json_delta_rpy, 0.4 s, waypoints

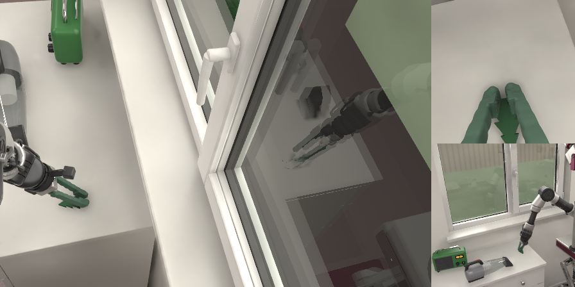R 297 459 18, 50 1 -86, 0 -100 -1, 6. Camera 297 -119 1174, 29 49 -83, 95 -28 16

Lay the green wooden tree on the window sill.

{"arm": {"position": {"x": 35.2, "y": 0.8, "z": 133.9}, "rotation": {"roll": 0.1, "pitch": 0.2, "yaw": -0.1}, "grip": 0.06}}
